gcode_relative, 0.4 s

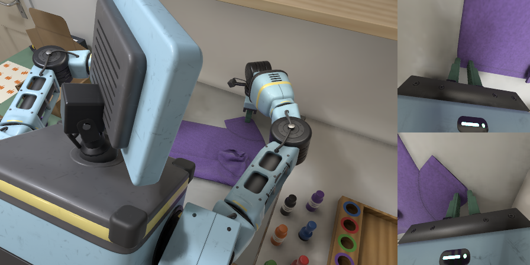R 662 -198 14, 0 0 -100, 99 13 0, 18. L 527 101 15, 1 -1 -100, -99 -12 0, 18. Base. Camera -100 -296 743, 62 25 -74, 39 -92 2

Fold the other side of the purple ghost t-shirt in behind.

T1 G91 G1 X-4.1 Y-0.3 Z0.0 A0.0 B-0.1 C0.2 S13.8
T2 G91 G1 X-3.6 Y-0.2 Z-0.4 A-0.1 B0.3 C0.0 S13.3
